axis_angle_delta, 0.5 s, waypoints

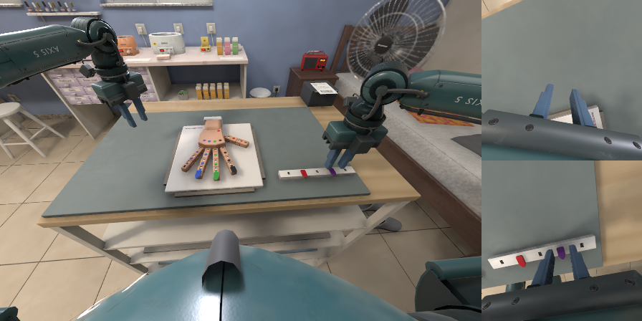R 397 -282 52, 0 0 -100, 0 -100 0, 27. L 583 274 98, 0 0 -100, 85 -53 0, 30. Base. Head -4 45. Camera 110 -6 376, 70 -5 -71, -8 -100 0

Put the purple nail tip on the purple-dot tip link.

right position: -0.4 0.3 -1.5; rotation: -0.02 0.13 0.99 0.4
left position: 0.0 0.0 0.0; rotation: 0.57 0.31 0.76 0.1
base: 0.0 0.0 0.0
head: 0.1 -0.1
